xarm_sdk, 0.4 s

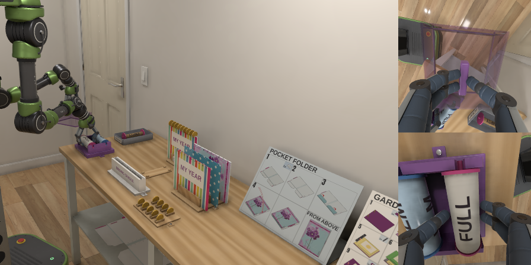R 439 -143 59, 0 1 -100, -93 36 0, 50, tips 0 -34 145, 12 34 147, -12 34 147. L 543 80 188, 0 0 -100, 99 10 0, 8, tips 0 11 146, 12 -14 145, -12 -14 145. Base. Camera -878 -1596 825, 82 46 -34, 51 -86 5
right.set_servo_cartesian([438.7, -142.8, 59.3, 179.7, 0.3, -110.9])
right.set_gripper_position(338)
right.move_thumb(0.0, -33.7, 145.4)
right.move_index(11.5, 33.6, 146.7)
right.move_middle(-11.5, 33.6, 146.6)
left.set_servo_cartesian([543.3, 80.2, 187.8, 180.0, -0.2, 95.9])
left.set_gripper_position(54)
left.move_thumb(0.0, 11.1, 145.7)
left.move_index(11.5, -14.2, 145.2)
left.move_middle(-11.5, -14.0, 145.2)
base.move(0.0, 0.0, 0.0)

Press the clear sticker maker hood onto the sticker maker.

right.set_servo_cartesian([438.2, -142.3, 73.8, 179.7, 0.3, -110.9])
right.set_gripper_position(372)
right.move_thumb(0.0, -36.9, 145.4)
right.move_index(11.5, 35.2, 146.7)
right.move_middle(-11.5, 35.1, 146.6)
left.set_servo_cartesian([543.1, 80.1, 188.5, 180.0, -0.2, 95.9])
left.set_gripper_position(0)
left.move_thumb(0.0, -8.9, 135.7)
left.move_index(11.5, 1.9, 138.2)
left.move_middle(-11.5, 3.8, 137.2)
base.move(0.0, 0.1, 0.0)
